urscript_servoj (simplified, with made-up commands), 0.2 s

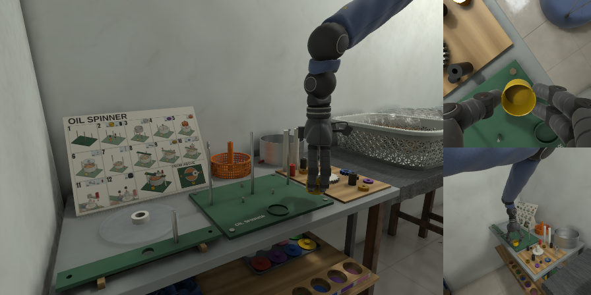R joints 102 2 -123 93 -57 10 45, 722 127 74, 0 -1 -100, -71 70 0, 40, tips 0 -32 176, 15 31 178, -15 31 178. Torso joints 739. Base. Camera 289 691 353, 83 -50 -25, -53 -85 -4
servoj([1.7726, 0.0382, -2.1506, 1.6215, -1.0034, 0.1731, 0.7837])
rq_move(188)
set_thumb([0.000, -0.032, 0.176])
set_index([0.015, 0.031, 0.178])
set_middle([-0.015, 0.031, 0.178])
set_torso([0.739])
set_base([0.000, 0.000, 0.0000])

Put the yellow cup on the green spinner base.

servoj([1.7597, -0.0462, -2.1308, 1.5246, -1.0189, 0.2063, 0.7866])
rq_move(212)
set_thumb([0.000, -0.023, 0.174])
set_index([0.015, 0.023, 0.176])
set_middle([-0.015, 0.024, 0.176])
set_base([0.000, 0.000, 0.0003])
